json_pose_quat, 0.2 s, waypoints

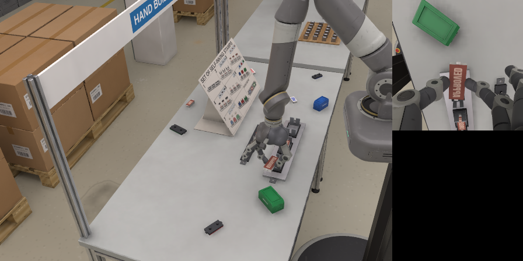R 398 -13 962, 0 0 -100, 92 -39 0, 26, tips 0 -26 175, 30 95 176, 0 23 177, -30 95 176. Base. Camera 394 1196 2028, 18 -78 -60, -98 -17 -7
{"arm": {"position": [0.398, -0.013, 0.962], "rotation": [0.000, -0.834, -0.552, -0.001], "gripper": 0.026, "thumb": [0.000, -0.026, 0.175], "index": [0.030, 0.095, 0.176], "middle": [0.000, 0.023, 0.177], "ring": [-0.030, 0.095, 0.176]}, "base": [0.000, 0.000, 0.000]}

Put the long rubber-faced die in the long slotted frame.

{"arm": {"position": [0.387, -0.076, 0.962], "rotation": [-0.002, -0.824, -0.566, 0.003], "gripper": 0.011, "thumb": [0.000, -0.018, 0.173], "middle": [0.000, 0.009, 0.173]}}
